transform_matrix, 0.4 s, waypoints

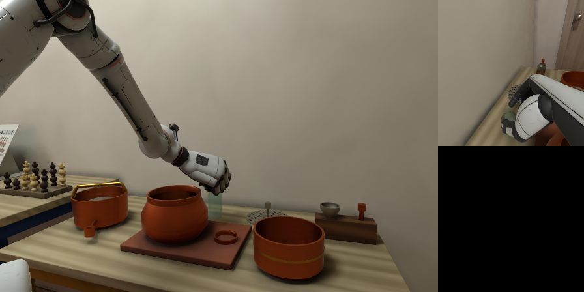R 735 357 120, 47 45 -76, 70 -72 1, 20, tips 22 39 176, 22 98 177, 9 62 104, -14 57 93, -31 56 84. Camera 204 -403 371, 58 80 -12, 81 -59 -2
matrix: 0.538 0.697 0.474 0.735 0.530 -0.717 0.452 0.357 0.655 0.008 -0.755 0.120; gripper: 0.020; thumb: 0.022 0.039 0.176; index: 0.022 0.098 0.177; middle: 0.009 0.062 0.104; ring: -0.014 0.057 0.093; little: -0.031 0.056 0.084

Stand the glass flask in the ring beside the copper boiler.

matrix: 0.538 0.697 0.475 0.735 0.530 -0.717 0.452 0.356 0.656 0.008 -0.755 0.119; gripper: 0.014; thumb: 0.022 0.042 0.177; index: 0.022 0.094 0.178; middle: 0.009 0.061 0.105; ring: -0.014 0.057 0.094; little: -0.030 0.056 0.084
